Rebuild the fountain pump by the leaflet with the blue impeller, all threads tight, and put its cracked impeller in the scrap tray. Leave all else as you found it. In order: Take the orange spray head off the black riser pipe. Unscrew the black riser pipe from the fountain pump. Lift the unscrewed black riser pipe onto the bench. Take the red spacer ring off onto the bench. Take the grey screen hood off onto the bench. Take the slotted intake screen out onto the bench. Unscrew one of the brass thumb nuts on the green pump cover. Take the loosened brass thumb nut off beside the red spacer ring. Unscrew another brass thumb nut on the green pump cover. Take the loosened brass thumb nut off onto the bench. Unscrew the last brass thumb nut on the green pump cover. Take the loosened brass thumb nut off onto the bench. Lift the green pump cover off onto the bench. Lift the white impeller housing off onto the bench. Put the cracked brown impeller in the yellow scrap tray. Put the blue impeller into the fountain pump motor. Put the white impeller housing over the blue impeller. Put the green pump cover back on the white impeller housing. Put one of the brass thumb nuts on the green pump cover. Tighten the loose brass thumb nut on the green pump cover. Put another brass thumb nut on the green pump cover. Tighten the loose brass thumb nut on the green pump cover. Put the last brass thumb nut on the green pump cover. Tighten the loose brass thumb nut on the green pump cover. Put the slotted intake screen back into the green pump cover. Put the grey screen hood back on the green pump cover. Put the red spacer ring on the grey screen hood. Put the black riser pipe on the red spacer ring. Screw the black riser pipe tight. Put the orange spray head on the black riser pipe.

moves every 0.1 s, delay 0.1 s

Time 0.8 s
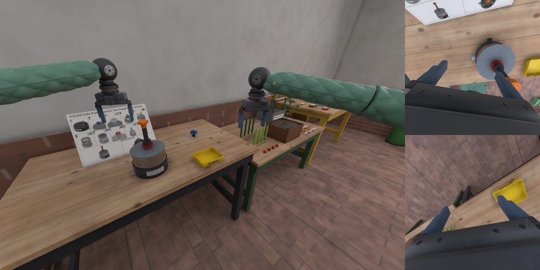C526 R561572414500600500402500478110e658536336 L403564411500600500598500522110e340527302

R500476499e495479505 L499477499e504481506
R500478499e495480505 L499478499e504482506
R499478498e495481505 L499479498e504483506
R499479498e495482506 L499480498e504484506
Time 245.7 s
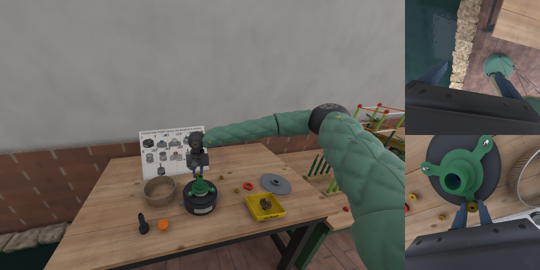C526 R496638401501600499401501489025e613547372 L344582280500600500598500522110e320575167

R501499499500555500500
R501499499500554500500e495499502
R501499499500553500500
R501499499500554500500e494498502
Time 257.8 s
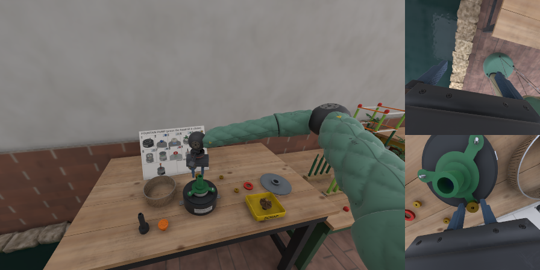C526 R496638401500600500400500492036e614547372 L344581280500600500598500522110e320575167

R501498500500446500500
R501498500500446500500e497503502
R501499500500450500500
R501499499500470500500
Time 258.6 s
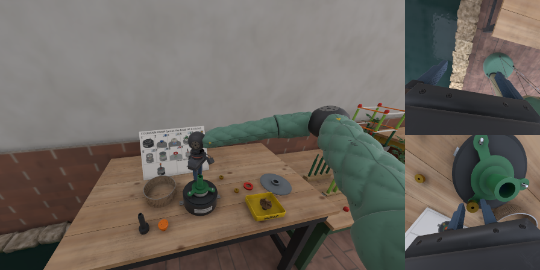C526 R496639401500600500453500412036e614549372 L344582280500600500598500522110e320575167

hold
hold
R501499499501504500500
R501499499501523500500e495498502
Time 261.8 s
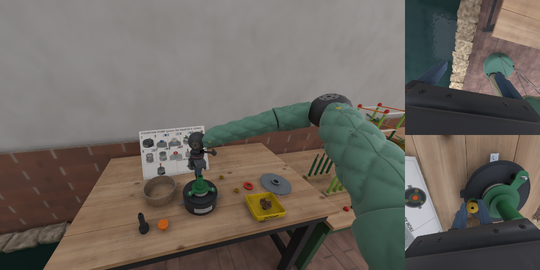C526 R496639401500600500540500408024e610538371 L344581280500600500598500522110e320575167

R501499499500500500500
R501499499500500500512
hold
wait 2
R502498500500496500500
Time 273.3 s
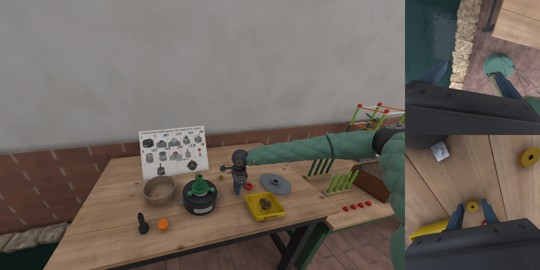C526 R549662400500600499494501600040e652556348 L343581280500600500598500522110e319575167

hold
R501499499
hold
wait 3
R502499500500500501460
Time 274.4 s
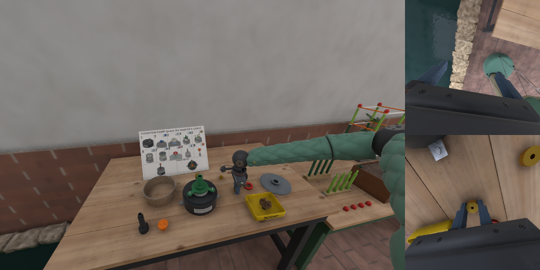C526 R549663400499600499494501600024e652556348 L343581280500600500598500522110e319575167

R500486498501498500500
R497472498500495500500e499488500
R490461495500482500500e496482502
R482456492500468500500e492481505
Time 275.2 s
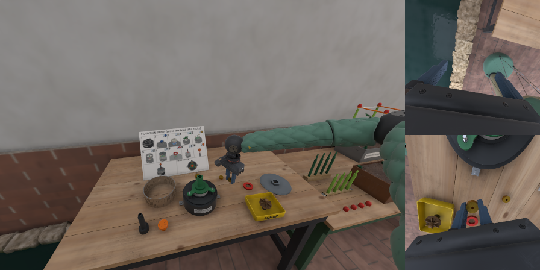C526 R536638395501600500431500572024e649546349 L343582280500600500598500522110e319575167

R467467485500454500500e475483516
R466470485500455500500e473485517
R464472485499455500500e472488518
R462475484499454500500e470489519
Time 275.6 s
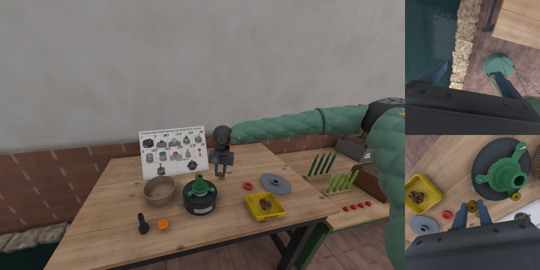C526 R523626390501600500402501519024e640539355 L344582280500600500598500522110e319575167

R460479483500455501500e467490519
R459483483500455501500e463492520
R458491482500454500500e462496521
R459501483500455500500e459503522
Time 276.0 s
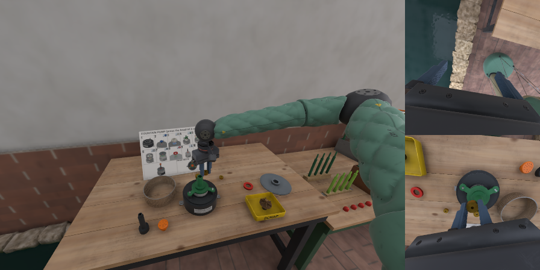C526 R503616382501600500417500444024e627534363 L344582280500600500598500522110e319575167

R464517485500456500500e461513522
R472529488500459501500e466520519
R484533492500471501500e476521514
R494529496500485501500e485518509
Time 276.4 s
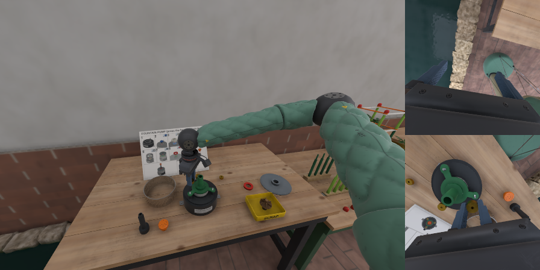C526 R488625376501600500468500405024e612537371 L344582280500600500598500522110e320575167

R499519498500494501500e493511505
R501509498e494507503
R501503499
hold
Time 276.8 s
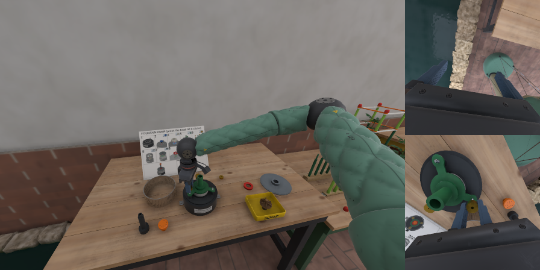C526 R487633375500600500476500403024e609542373 L344581280500600500598500522110e320575167

R501500499
hold
hold
hold
hold
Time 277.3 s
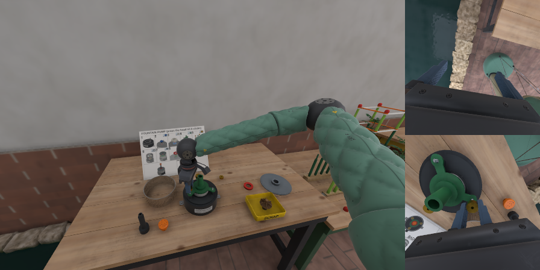C526 R487633375500600500476500403024e608543373 L344581280500600500598500522110e320575167

R501504500
R501509500
R501510499
R501508499
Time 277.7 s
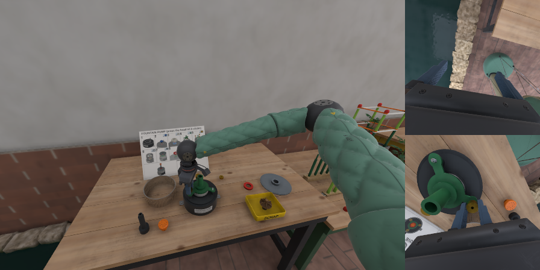C526 R487636375500600500476500403024e608544374 L344581280500600500598500522110e320575167

R501504499
hold
hold
hold
R501501500500523500500
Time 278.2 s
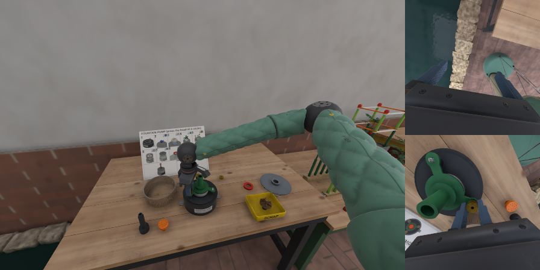C526 R487638375500600500476500403024e608545374 L344581280500600500598500522110e320575167

R501501500500546500500e495501502
R501501499500554500500
R501501499500554500500
R501501499500554500500e494502502
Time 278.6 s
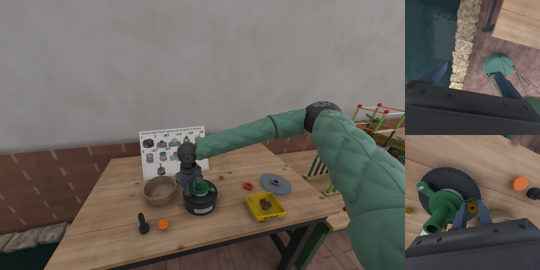C526 R487638375500600500422500437024e608545374 L344582280500600500598500522110e320575167

R501501499500554500500
R501501499500555500500e494502502
R501501499500555500500
R501501499500556500500e494502502
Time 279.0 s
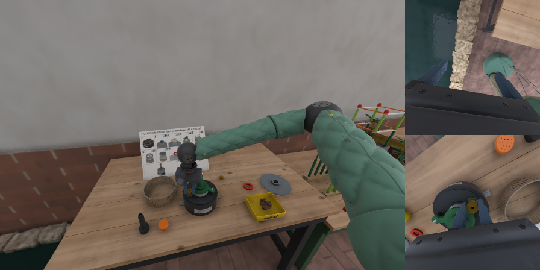C526 R487638375500600500401500514024e608545374 L344582280500600500598500522110e320576167

R501501499500556500500
R500501499500555500500e494501502
R500501499500554500500
R500501499500555500500e494502502
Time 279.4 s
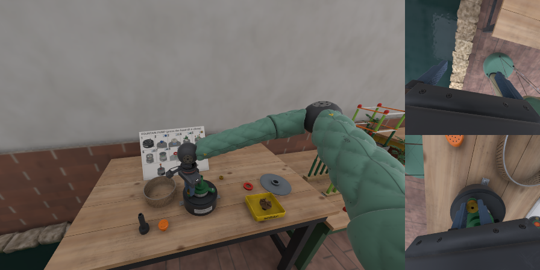C526 R487638375500600500443500582024e608545374 L344582280500600500598500522110e320575167

R500501499500556500500
R500501499500556500500e494501502
R500501499500555500500
R500501500500554500500e495501502
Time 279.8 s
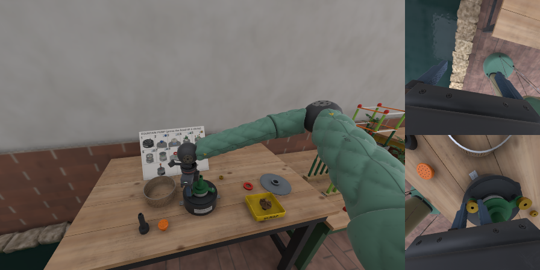C526 R487638375500600500523500597024e607545374 L344582280500600500598500522110e319575167

R500501500500556500500
R500501500500555500500e495501502
R500501500500554501500
R500501500500554501500e497500501
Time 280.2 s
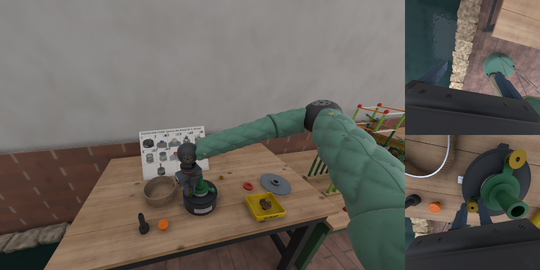C526 R487638375500600500588500548024e607544374 L344582281500600500598500522110e319575167

R500501500500554500500
R500501500500555500500
R500501500501555501500e495503502
R501501500501555500500
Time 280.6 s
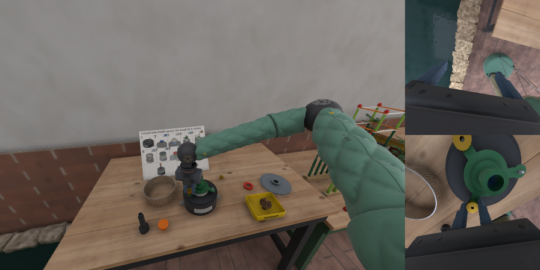C526 R487638375500600500595500469024e607544374 L344581281500600500598500522110e319575167

R501501500500552500500e494502502
R501501500500533501500
hold
R501501500500502500500
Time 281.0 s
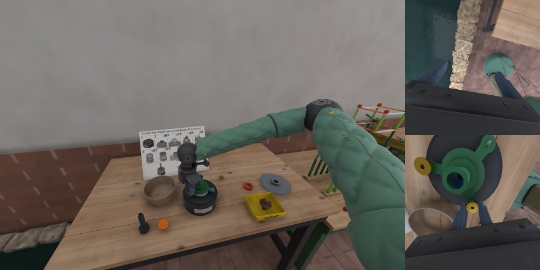C526 R487638375500600500562500421024e607543374 L344582281500600500598500522110e320575167

hold
R500501500501500500512
hold
hold
hold
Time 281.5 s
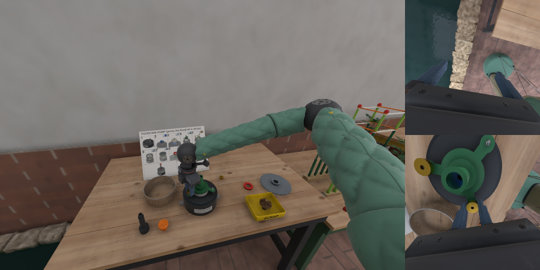C526 R487638375500600500561500421028e607543374 L344582281500600500598500522110e319575167

R502498499500497501500
R502498498500478501500
R502498499500457500500e497501501
R501498499500447500500
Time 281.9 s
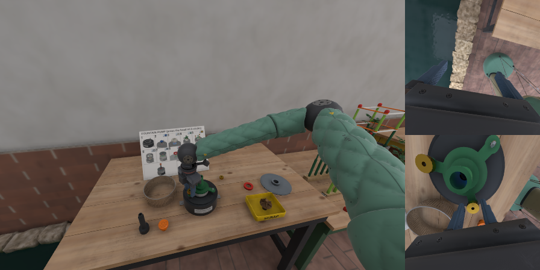C526 R487639375500600500572501430036e608544374 L344582280500600500598500522110e320575167

R500498499500445500500e496501502
R501499499500445500500
R501499500500446500500e496502502
R501499500500446500500
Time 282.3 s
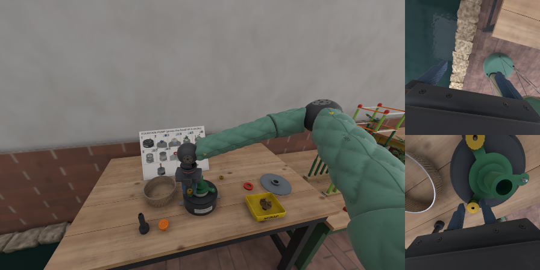C526 R487639375500600500600500494036e607544374 L344582280500600500598500522110e320575167

R501498499500446500500e496502502
R502499499500446501500
R501499499500445501500e497502501
R501499499500446500500
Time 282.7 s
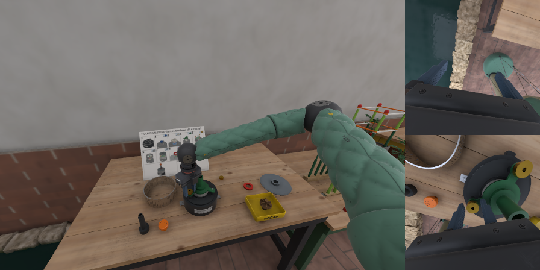C526 R487639375500600500571500570036e608545374 L344582280500600500598500522110e320575167

R501498499500446500500e495503502
R501498499500446500500
R502499499500445501500e497502501
R502500499500445501500
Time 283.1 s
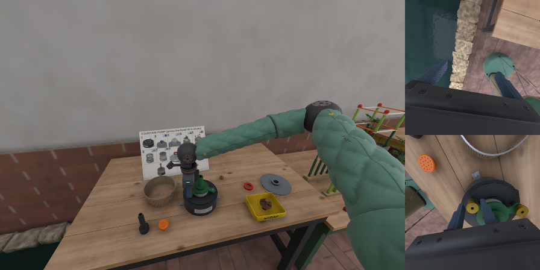C526 R487639375500600499487501599036e608545374 L344582280500600500598500522110e320575167

R501499500500446500500e496502502
R501498500500446500500
R501498499500447500500e495502502
R501499499500445500500
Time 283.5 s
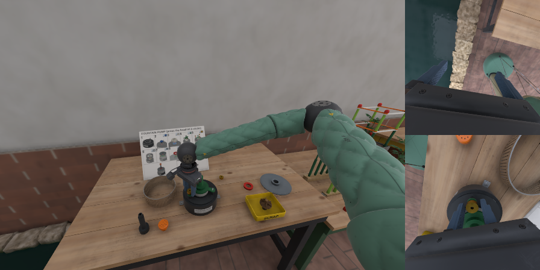C526 R487638375500600499418501557036e608545374 L344582280500600500598500522110e320575167

R501499499500445500500e495502502
R501499499500445500500
R501498499500446501500e497501501
R501499499500446500500
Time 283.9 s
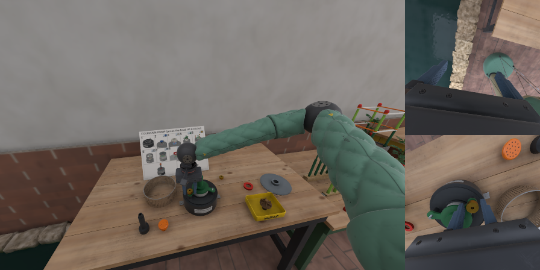C526 R487638375501600500402501478036e608545374 L344582280500600500598500522110e320575167

R501498500500447500500
R501498500500446500500e498500501
R501499499500449500500
R501499499500468500500
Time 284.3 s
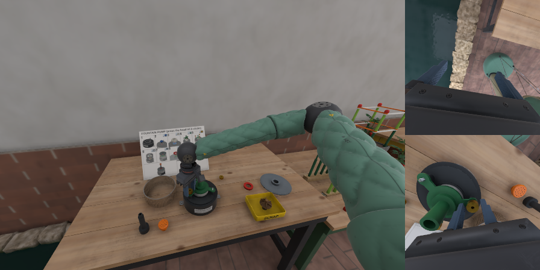C526 R487638375500600500450500414036e608545374 L344581280500600500598500522110e320575167

R501498499500490500500
hold
R501499499500500500464
hold
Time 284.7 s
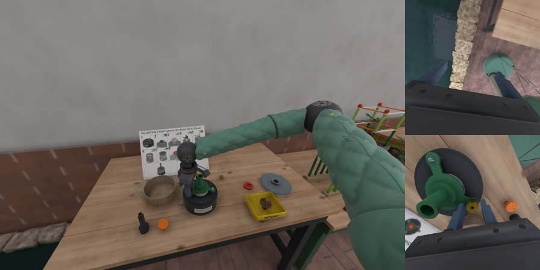C526 R487637375501600500476500403036e608545374 L344581280500600500598500522110e320575167

hold
hold
hold
hold
R501499499501504500500
